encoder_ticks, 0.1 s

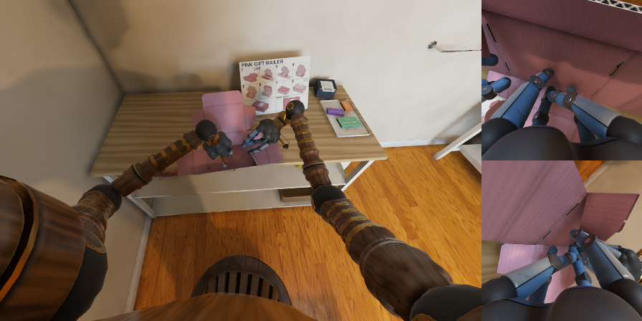R joints 3 38 -21 65 55 -99 -83, 729 44 848, -21 63 -75, -22 72 66, 0, tips 0 29 159, 31 6 189, -1 37 190, -32 4 190. L joints 59 45 -93 110 35 -85 31, 678 182 830, 35 -9 -93, -90 26 -36, 0, tips 0 -28 160, 31 -5 189, -1 -37 190, -33 -3 189. Torso joints 374. Base. Head 8 55. Camera 106 11 1607, 57 8 -82, 14 -99 0
2082,2480,1809,2791,2674,918,1100,0,0,29,159,31,6,189,-1,37,190,-32,4,190,2718,2560,995,3303,2446,1086,2397,0,0,-28,160,31,-5,189,-1,-37,190,-33,-3,189,374,0,0,2048,2139,2673

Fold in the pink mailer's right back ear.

2098,2521,1805,2735,2650,924,1076,0,0,30,158,33,6,189,-1,34,189,-31,4,189,2715,2556,993,3289,2453,1090,2393,0,0,-29,158,32,-1,189,-1,-34,190,-27,9,188,373,0,0,2048,2141,2673
